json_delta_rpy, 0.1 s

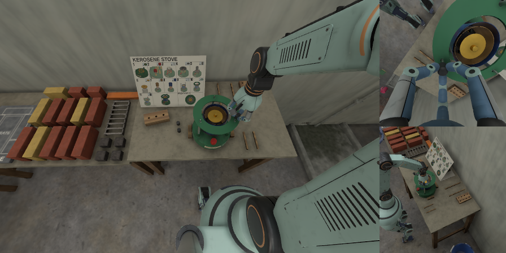R 347 5 261, 1 0 -100, 97 25 1, 16, tips 0 -16 146, 14 8 147, -14 8 146. Base. Head 0 62. Camera 35 210 747, 46 0 -89, 0 -100 0

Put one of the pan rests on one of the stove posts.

{"arm": {"position": {"x": -0.4, "y": 0.4, "z": -4.7}, "grip": 0.01}}
